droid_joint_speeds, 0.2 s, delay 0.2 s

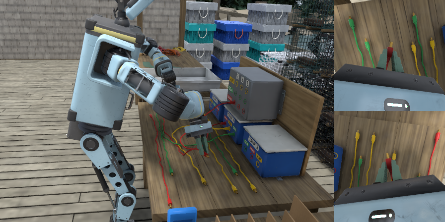R joints 86 59 -101 122 -134 94 -43, 389 -365 130, 18 -46 -87, -92 -38 1, 14. L joints 92 58 -115 123 -137 88 -37, 370 360 103, 20 45 -87, 91 -42 0, 14. Torso joints 484. Base. Camera 72 -1358 738, 14 91 -38, 99 -14 3

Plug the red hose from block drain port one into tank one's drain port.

[0.17, -0.32, 0.05, 0.05, 0.02, 0.02, -0.48, 1.00, 0.14, -0.14, 0.02, -0.02, -0.03, -0.13, -0.51, 1.00, 0.000, 0.000, 0.000, 0.00]
